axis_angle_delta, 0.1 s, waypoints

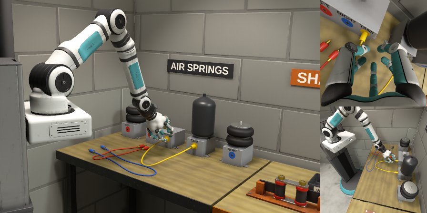R 659 268 95, 63 19 -76, 5 -98 -20, 41, tips 0 -29 147, 27 -9 147, 17 23 146, -17 23 147, -27 -9 147. Base. Camera -171 -1192 591, 47 86 -20, 88 -47 3

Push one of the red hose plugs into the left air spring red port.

position: -2.3 3.4 -0.3; rotation: -0.04 0.39 -0.92 2.7; gripper: 4.4; thumb: 0.0 -0.1 0.0; index: 0.1 -0.1 0.0; middle: 0.0 0.1 0.0; ring: 0.0 0.1 0.0; little: -0.1 0.0 0.0
base: -0.1 0.0 0.0
